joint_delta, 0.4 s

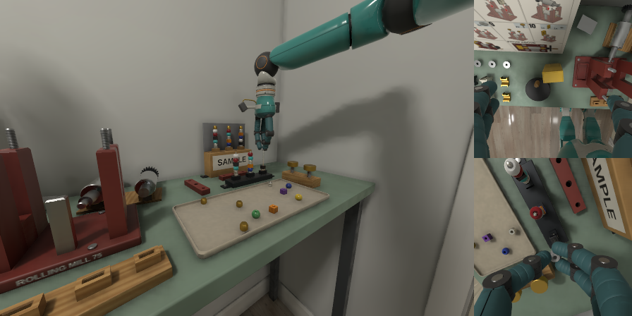R joints 130 89 -106 87 109 -81 43, 542 -412 893, 0 0 -100, 93 -37 0, 2, tips 0 -11 146, 12 7 147, -12 10 147. L joints 151 73 -97 90 -60 100 -43, 509 225 1079, 0 0 -100, 0 -100 0, 126, tips 0 75 145, 12 -74 147, -12 -74 147. Torso joints 367. Base. Head -34 10. Camera 170 -52 945, 81 -55 -18, -56 -83 0

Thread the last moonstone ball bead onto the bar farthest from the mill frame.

R452492497509488553505498t500504498i500499500m500494497
